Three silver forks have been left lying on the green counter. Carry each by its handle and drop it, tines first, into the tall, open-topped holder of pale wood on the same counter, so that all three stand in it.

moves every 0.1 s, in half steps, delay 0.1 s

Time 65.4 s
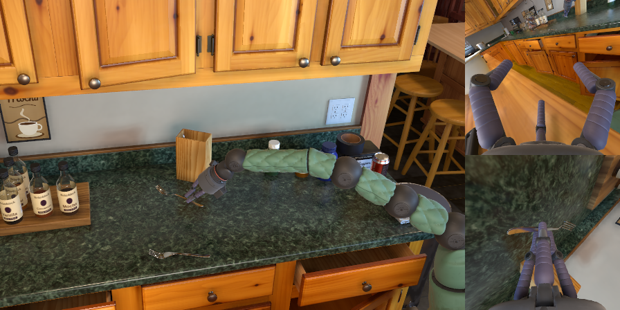C532 R478766604436576514430449450012e601715574 L684751419411507544543489589102e773683441

R510422516457524518500
R511422518457524518500
R511422520458524516500
R512422521458524516500
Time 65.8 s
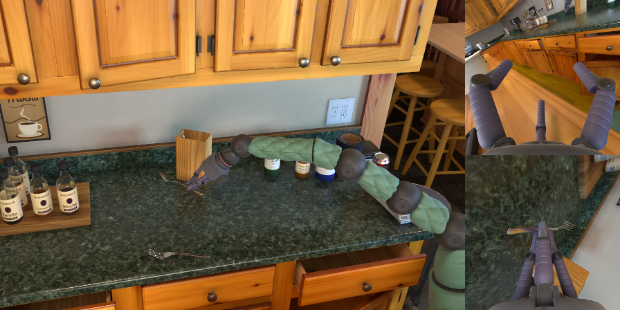C532 R479754607430571505430434473012e605709578 L683751419411507544543489589102e773684441

R513422524459526517500
R514420526459526517500
R515422529459526519500
R515424531459524519500
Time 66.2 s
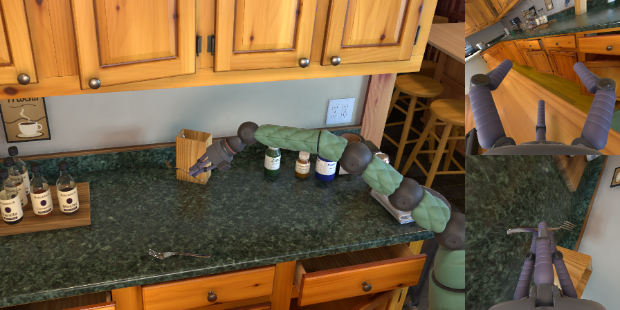C532 R480743610424565500435424499012e608705580 L683751419411507544543489589102e773684441

R516426533459524519500
R517426534458524516500
R518428537458524516500
R518428537458524516500
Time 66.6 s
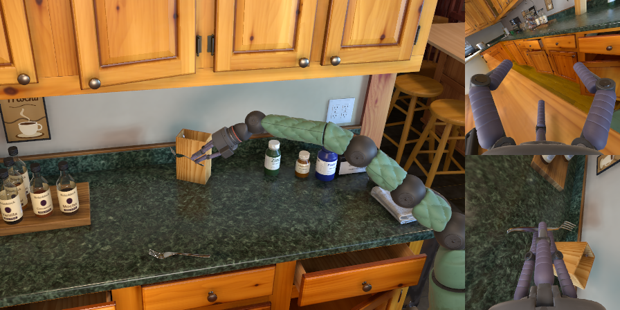C532 R482731616418557496444422526012e612700583 L683751419411507544543489589102e773684441

R518432539459526517500
R517434541459526519500
R519438541459526519500
R518442543459526519500
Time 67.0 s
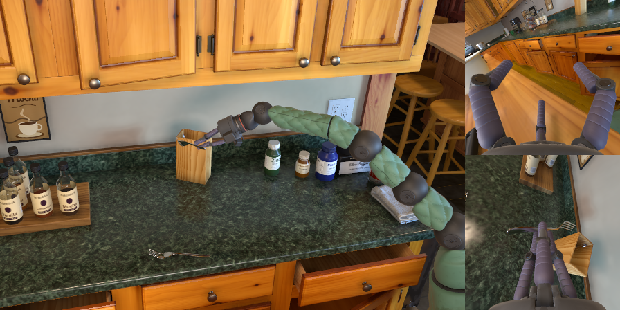C532 R484721622413549496456426551012e615697585 L683751419411507544543489589102e773684441

R518442543459524517500
R518446543458524516500
R517450545458524516500
R517452545458526516500
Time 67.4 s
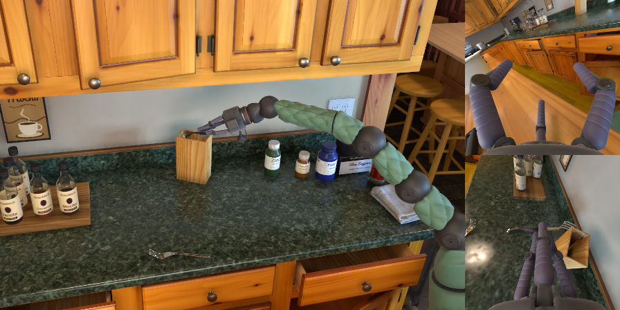C532 R487713628408540497471437572012e619694587 L683751419411507544543489589102e773684441

R517454545458526516500
R517458545458524516500
R516462547458524516500
R514466546458524516500
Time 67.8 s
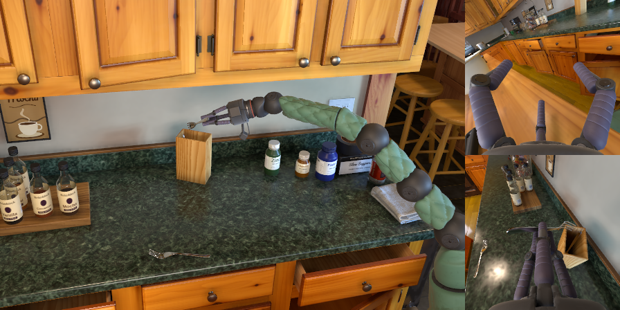C532 R489706635405532502487454588012e621692588 L683751419411507544543489589102e773684441

R513468543458524516500
R511472543458526516500
R510474540458524516500
R508478541456524515500
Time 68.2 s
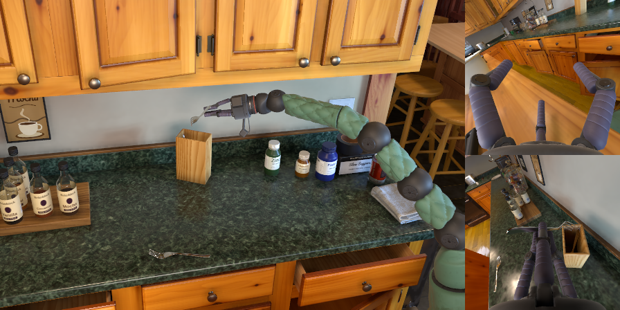C532 R490702642403525508502476597012e622691590 L683751419411507544543489589102e773684441

R507482538457524513500
R507484538457524513500
R506488536457524513500
R504488535457524513500
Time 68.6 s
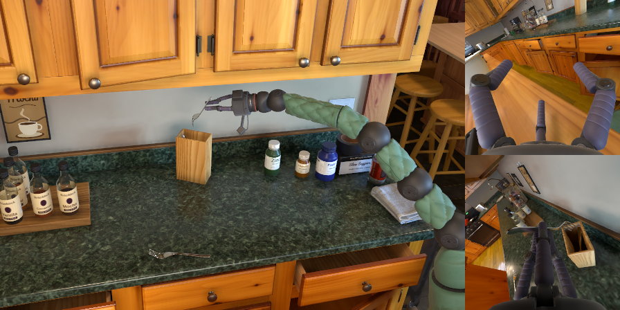C532 R491700648403521516516501599012e622692590 L683751419411507544543489589102e773684441

R502492534455524512500
R499494532456524511500
R498498530456524511500
R494502528458524510500
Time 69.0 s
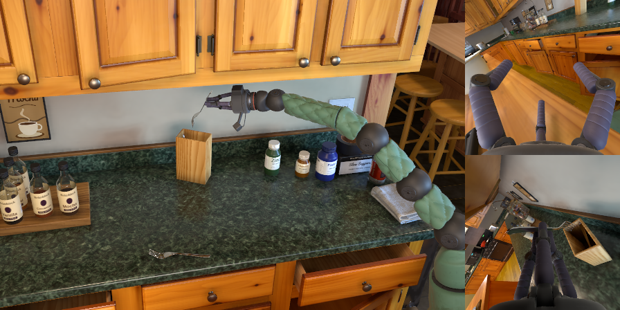C532 R491699654405520523528526592012e622693591 L683751419411507544543489589102e773684441

R491502524463522509500
R490506522468518507500
R490504517478512505500
R495504511
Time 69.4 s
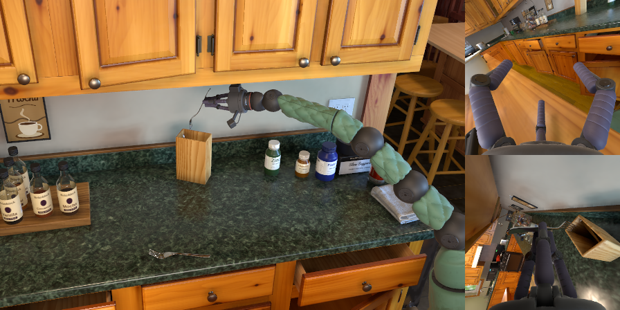C532 R489700657407521530537545581012e619697592 L683751419411507544543489589102e773684441

R498500505495504502500
hold
hold
hold
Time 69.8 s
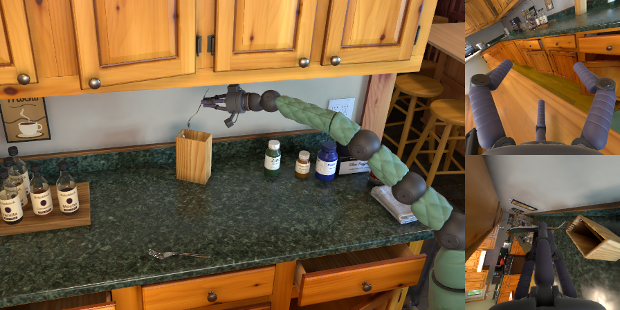C532 R488701658408521532538548579012e617700593 L683751419411507544543489589102e773684441

hold
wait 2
R504512500495498496500
R504530500493498492500
R501556503492498490500
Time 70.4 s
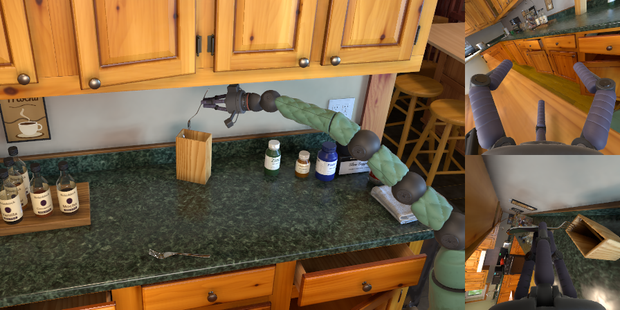C532 R488702658408522531538549578012e617700593 L683751419411507544543489589102e773684441

R498576504492498488500
R494590504494500489500
R493594506494500489500
R492592503496500489500
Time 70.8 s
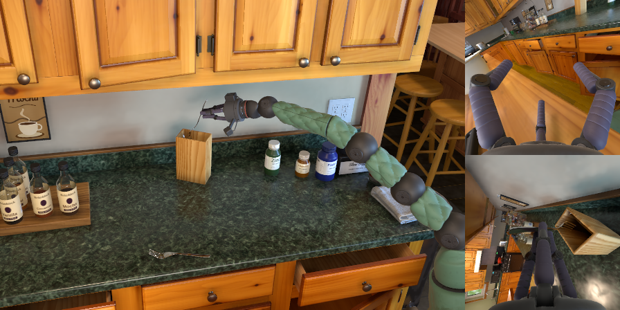C532 R487714659409530529541549577012e616703594 L683751419411507544543489589102e773684441

R494586504496500489500
R495570502498500490500
R498548504
R501524503500500496500
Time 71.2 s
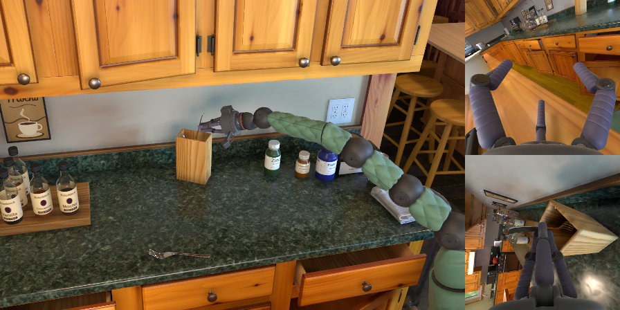C532 R485728659411536529544548576012e613708595 L683751419411507544543489589102e773684441

hold
hold
hold
hold
R503496499499500502516
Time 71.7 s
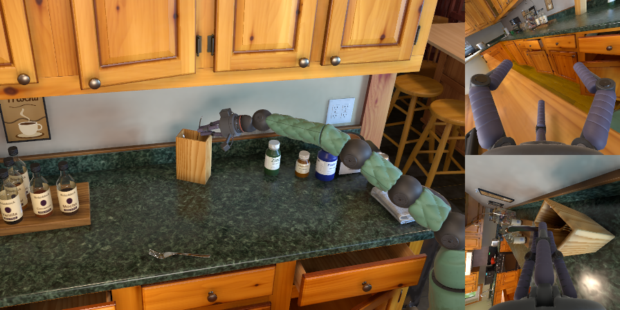C532 R485731659412537529545548576012e613710595 L683751419411507544543489589102e773684441

hold
hold
hold
R504496502
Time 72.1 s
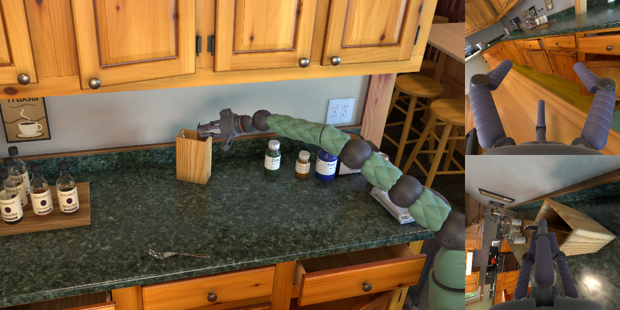C532 R485731659412537529544548576027e613710595 L683751419411507544543489589102e773684441

hold
hold
hold
R514486493498502499512
R526474481497502497500
